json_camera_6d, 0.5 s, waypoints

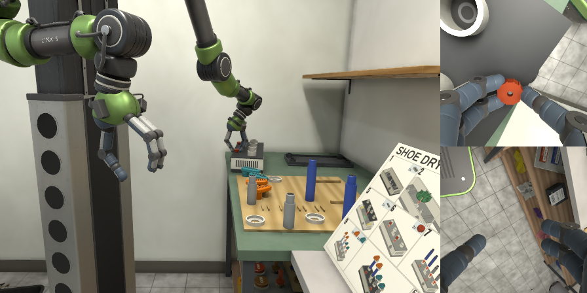R -152 39 567, 34 94 7, 88 -29 -37, 60, tips 0 -39 145, 12 38 146, -12 38 146. L 73 11 1434, -2 98 20, -95 4 -30, 14, tips 0 15 145, 12 -18 146, -12 -16 146. Base. Camera 396, 1 -98 -21
{"right": {"position": [-0.152, 0.039, 0.567], "rotation": [0.329, -0.189, 0.925, 0.882, -0.288, -0.373], "gripper": 0.060, "thumb": [0.000, -0.039, 0.145], "index": [0.012, 0.038, 0.146], "middle": [-0.012, 0.038, 0.146]}, "left": {"position": [0.073, 0.011, 1.434], "rotation": [0.301, 0.195, -0.933, -0.953, 0.043, -0.299], "gripper": 0.014, "thumb": [0.000, 0.015, 0.145], "index": [0.012, -0.018, 0.146], "middle": [-0.012, -0.016, 0.146]}, "base": [0.000, 0.000, 0.000]}

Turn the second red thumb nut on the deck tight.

{"right": {"position": [-0.152, 0.039, 0.567], "rotation": [0.329, -0.189, 0.925, 0.882, -0.288, -0.373], "gripper": 0.060, "thumb": [0.000, -0.040, 0.145], "index": [0.012, 0.037, 0.146], "middle": [-0.012, 0.037, 0.146]}, "left": {"position": [0.075, 0.011, 1.433], "rotation": [0.207, 0.202, -0.957, -0.978, 0.029, -0.205], "gripper": 0.000, "thumb": [0.000, -0.009, 0.133], "index": [0.012, 0.001, 0.140], "middle": [-0.012, 0.003, 0.139]}, "base": [0.000, 0.000, 0.000]}
